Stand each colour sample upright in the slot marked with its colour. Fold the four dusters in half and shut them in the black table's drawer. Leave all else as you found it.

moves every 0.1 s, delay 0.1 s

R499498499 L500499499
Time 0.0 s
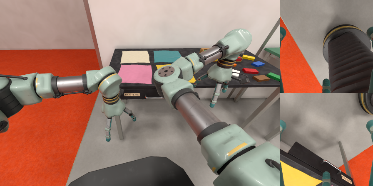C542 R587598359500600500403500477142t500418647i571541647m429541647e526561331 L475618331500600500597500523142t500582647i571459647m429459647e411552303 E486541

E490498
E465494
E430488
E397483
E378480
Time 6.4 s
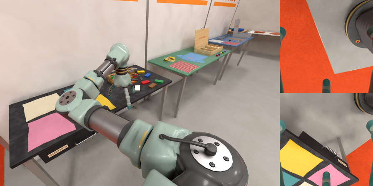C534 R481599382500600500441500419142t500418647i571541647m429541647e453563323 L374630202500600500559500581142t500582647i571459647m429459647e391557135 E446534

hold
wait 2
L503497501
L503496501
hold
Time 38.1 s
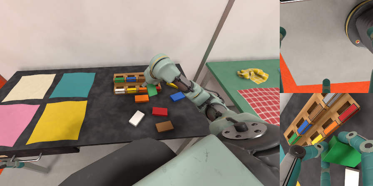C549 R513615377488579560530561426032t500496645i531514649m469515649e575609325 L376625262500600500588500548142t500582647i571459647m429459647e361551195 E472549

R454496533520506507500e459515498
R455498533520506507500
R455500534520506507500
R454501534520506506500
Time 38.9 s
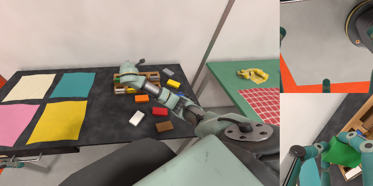C549 R482614400490544589510589457032t500496645i531514649m469515649e550614326 L376625262500600500588500548142t500582647i571459647m429459647e362551195 E472549

R464507527516504505500
R472508521512503504500
R480508515509502504500
R489506509
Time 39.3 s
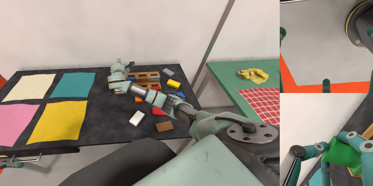C549 R470615410492526596503596474032t500496644i531514649m469515649e539612327 L376625262500600500588499548142t500582647i571459647m429459647e362551194 E472549

R496502504503501502500
hold
hold
hold
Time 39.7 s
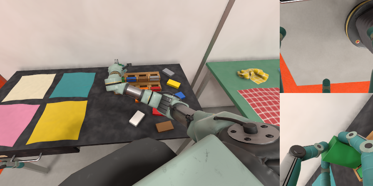C549 R466617412493521597500598479032t500496644i531514649m469515649e535611327 L376625262500600500588500548142t500582647i571459647m429459647e362551194 E472549

hold
hold
R503499500
hold
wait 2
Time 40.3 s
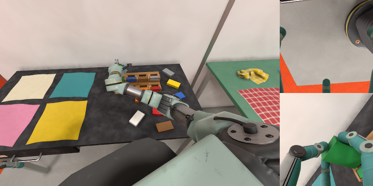C549 R467617412493521597500598479032t500496644i531514649m469515649e535612327 L376625262500600500588499548142t500582647i571459647m429459647e362551194 E472549

R502498500
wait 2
R501500500501500500500
R501502500
R500505500502500500500
R500506501503500500500
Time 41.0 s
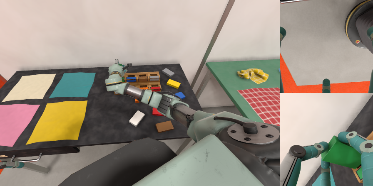C549 R467617413493521598500598479032t500496644i531514649m469515649e536612327 L376625262500600500588499548142t500582647i571459647m429459647e362551194 E472549

R500505501
R501504501503500500500
hold
hold
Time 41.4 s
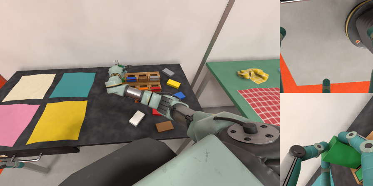C549 R466619413493518598500598482032t500496644i531514649m469515649e535612327 L376625262500600500588499548142t500582647i571459647m429459647e362551194 E472549

hold
R501498499
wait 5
R501498499
hold
hold
R501499499500499500500
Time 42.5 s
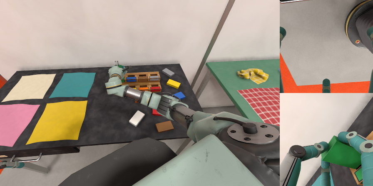C549 R466620413493517598501599483032t500496644i531514649m469515649e535612327 L376625262500600500588499548142t500582647i571459647m429459647e362551194 E472549

R501500499
R501502499
R501503500
R502503500
R501503500
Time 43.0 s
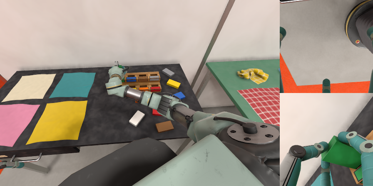C549 R466620413493517598501599483032t500496644i531514649m469515649e535612327 L376625262500600500588500548142t500582647i571459647m429459647e362551194 E472549

R501504499
R501505499
Rt500501500
Rm510500498
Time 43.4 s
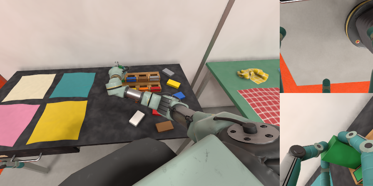C549 R466621413493517598501599483032t500495645i531513649m470514649e535612327 L376625262500600501588499548142t500582647i571459647m429459647e362551195 E472549

Rt500503499m510501498
hold
Rt500504498
Rt500505498
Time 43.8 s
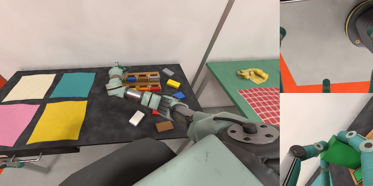C549 R466621413493516598501599484032t500494646i531513649m470513649e535612327 L376625263500600500588499548142t500582647i571459647m429459647e361551195 E472549

hold
hold
R501503499
hold
hold
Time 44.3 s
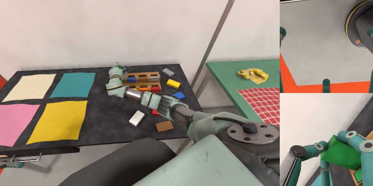C549 R466621413493516598501599484032t500494646i531513649m470513649e535612327 L376625263500600500588499548142t500582647i571459647m429459647e361551195 E472549

hold
hold
hold
hold
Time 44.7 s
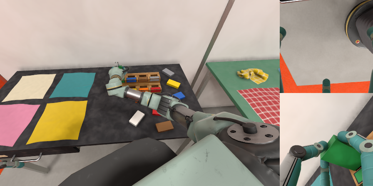C549 R466621413493516598501599484032t500494646i531513649m470513649e535612327 L376625263500600500588499548142t500582647i571459647m429459647e361551195 E472549

hold
hold
hold
hold
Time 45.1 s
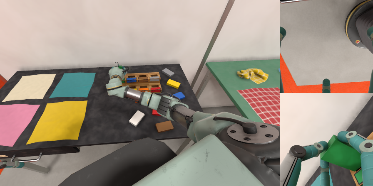C549 R466621413493516598501599483032t500494646i531513649m470513649e535612327 L376625263500600500588499548142t500582647i571459647m429459647e361551195 E472549

hold
hold
hold
hold
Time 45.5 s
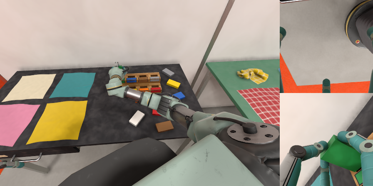C549 R466621413493517598500599483032t500494646i531513649m470513649e535612327 L376625263500600500588499548142t500582647i571459647m429459647e361551195 E472549

hold
hold
hold
hold
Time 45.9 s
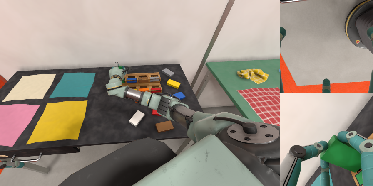C549 R466621413493517598501599483032t500494646i531513649m470513649e535612327 L376625263500600500588499548142t500582647i571459647m429459647e361551195 E472549

hold
hold
hold
hold
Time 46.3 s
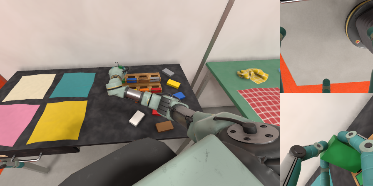C549 R466621413493517598501599483032t500494646i531513649m470513649e535612327 L376625263500600500588499548142t500582647i571459647m429459647e361551195 E472549

hold
hold
hold
hold
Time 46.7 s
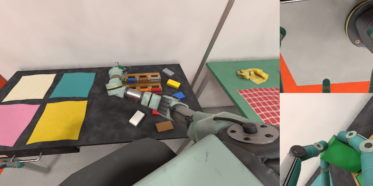C549 R466621413493517598501599483032t500494646i531513649m470513649e535612327 L376625263500600500588499548142t500582647i571459647m429459647e361551195 E472549

hold
R501499499
R501496499
R501493500
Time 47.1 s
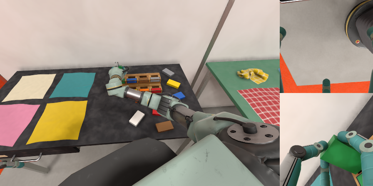C549 R466621413493517598501599483032t500494646i531513649m470514649e535612327 L376625263500600500588499548142t500582647i571459647m429459647e361551195 E472549

R502491500
R502492500t500501499
Rt500499499m511498498
Rt500498498m511497497
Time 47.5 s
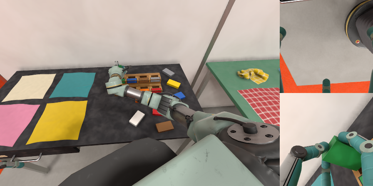C549 R466619413493517598501598483032t500496645i531515650m469517649e535612327 L376625262500600500588499548142t500582647i571459647m429459647e362551194 E472549

Rt500497499
Rt500499500
Rt500501501
hold
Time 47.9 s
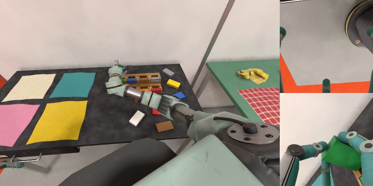C549 R466619413493517598501599483033t500494644i531514650m469516649e535612327 L376625262500600500588499548142t500582647i571459647m429459647e362551194 E472549

R502498498501500500500
R502499496502500500500
R503499494503500500500
R503500493503501501500
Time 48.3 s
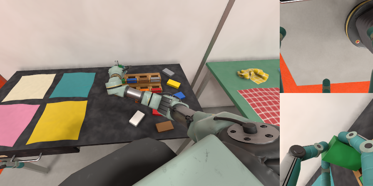C549 R466619412493516598501599484033t500495645i531514650m469516649e536612327 L376625262500600500588499548142t500582647i571459647m429459647e362551194 E472549

R504499493504501501500
R504500493
R504500493503500500500
R503499494503500500500
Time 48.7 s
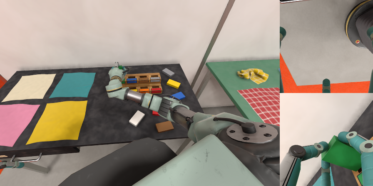C549 R467619410493512599500599488033t500495645i531514650m469516649e536614325 L376625262500600500588499548142t500582647i571459647m429459647e362551194 E472549

R503499496
R502499497502501501500
hold
hold
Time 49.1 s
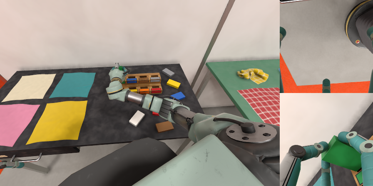C549 R467619409494510599500600490033t500495645i531514650m469516649e537615324 L376625262500600500588500548142t500582647i571459647m429459647e362551194 E472549

R501499499500500500500
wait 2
R502499500
R501500500501500499500
R501501500
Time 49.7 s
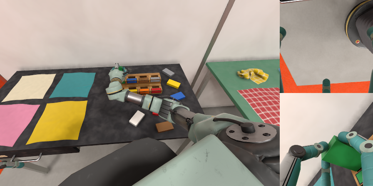C549 R467620409494510599500600490033t500495645i531514650m469516649e537615324 L376625262500600500588499548142t500582647i571459647m429459647e362551195 E472549

R501502500
R501502499
R502502499
R502503499
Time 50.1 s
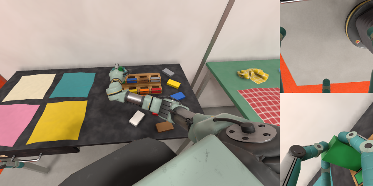C549 R467621409494509599501600491033t500495645i531514650m469516649e536615324 L376625262500600500588499548142t500582647i571459647m429459647e362551195 E472549

hold
R502502500
hold
hold
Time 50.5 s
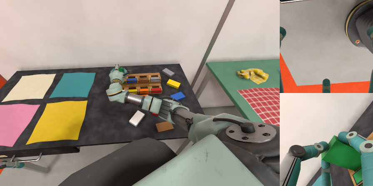C549 R467622409494509599501600491033t500495645i531514650m469516649e536615324 L376625262500600500588499548142t500582647i571459647m429459647e362551195 E472549

R501498499
R501498499
hold
R502499499
R502501500
R502503500
R501506500
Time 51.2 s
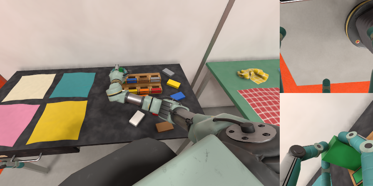C549 R467622409494509599501600491033t500495645i531514650m469516649e536616324 L376625262500600500588499548142t500582647i571459647m429459647e362551195 E472549

R501507499
R501507499
R501505499
R501504499
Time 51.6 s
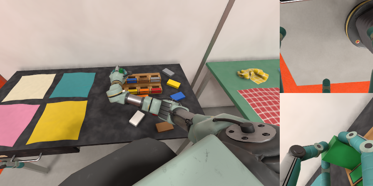C549 R467625409494509599501600491033t500495645i531514650m469516649e536616323 L376625262500600500588499548142t500582647i571459647m429459647e362551195 E472549

hold
hold
hold
hold
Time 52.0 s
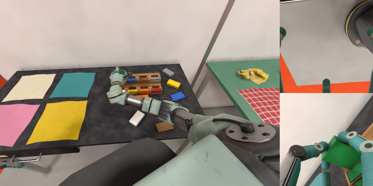C549 R467626409494509599501600491033t500495645i531514650m469516649e536616323 L376625262500600500588499548142t500582647i571459647m429459647e362551195 E472549

Rt500491499i512507500m488507500
Ri513507500m487507500
Rt500491498i514508500m486508500
Rt500491502i509506499m491505499
Rt500494503i501503498m499502498
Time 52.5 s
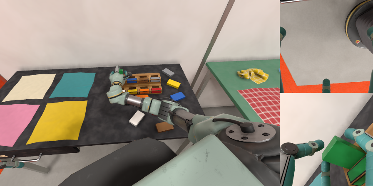C549 R467626409494509599501600491057t500486643i543521650m457523649e536616323 L376625262500600500588499548142t500582647i571459647m429459647e362551195 E472549

Ri498501498m503500498
Ri496500498
hold
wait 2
R502499493
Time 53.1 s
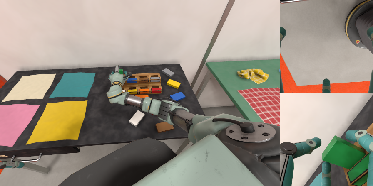C549 R467626409494509599501600491059t500481646i540523647m459523647e536616323 L376625262500600500588499548142t500582647i571459647m429459647e362551195 E472549

R503498485
R504496473
R507492466499500501500
R516489466495503503500
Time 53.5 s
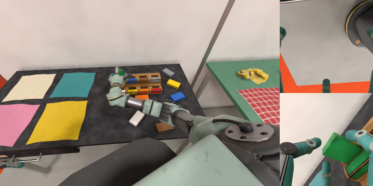C549 R468626404494509599501600491059t500481646i540523647m459523647e537618321 L376625262500600500588499548142t500582647i571459647m429459647e362551194 E472549

R527485470491506506500
R538483474487510508500
R545482476484511509500e510514483
R548484480483512510500
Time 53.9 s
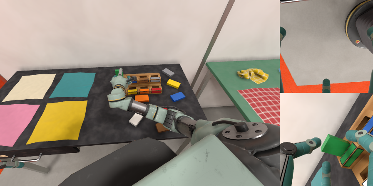C549 R476621394499519598494598481059t500481646i540523647m459523647e542624316 L376625262500600500588499548142t500582647i571459647m429459647e362551195 E472549

R549487486483512510500
R548492493483513511500
R548495498482513510500
R547496501482513511500
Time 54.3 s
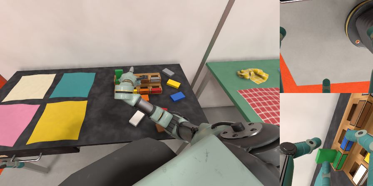C549 R492618390509538592479591464059t500481646i540523647m459523647e544628310 L376625263500600500588499548142t500582647i571459647m429459647e361551195 E472549

R547497502482512510500
R547497503483513511500
R548497503483513510500
R548497503483513510500
